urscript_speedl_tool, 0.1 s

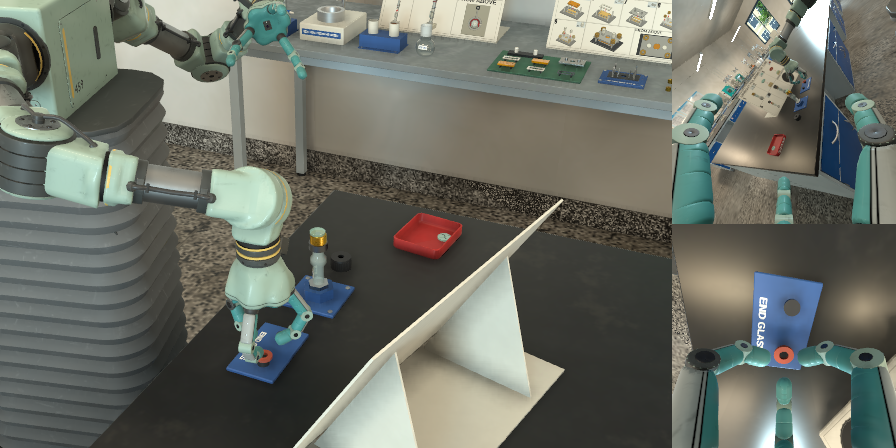R -100 749 961, 0 100 0, 71 0 -70, 34, tips 0 -25 132, 22 12 132, -22 13 132. L -122 520 1590, 14 19 -97, -96 27 -9, 142, tips 0 82 147, 71 -41 147, -71 -41 147. Base. Camera 785, 0 50 87, 100 0 0

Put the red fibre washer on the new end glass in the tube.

speedl(in_tool([-0.001, -0.001, 0.043, 0.00, 0.00, 0.00]), a=5) # right
rq_move(194) # right
set_thumb([0.000, 0.000, 0.000]) # right
set_index([0.000, 0.000, 0.000]) # right
set_middle([0.000, 0.000, 0.000]) # right
speedl(in_tool([0.000, 0.000, 0.000, 0.00, 0.00, 0.00]), a=5) # left
rq_move(0) # left
set_thumb([0.000, 0.000, 0.000]) # left
set_index([0.000, 0.000, 0.000]) # left
set_middle([0.000, 0.000, 0.000]) # left
set_base([0.000, 0.000, 0.00])
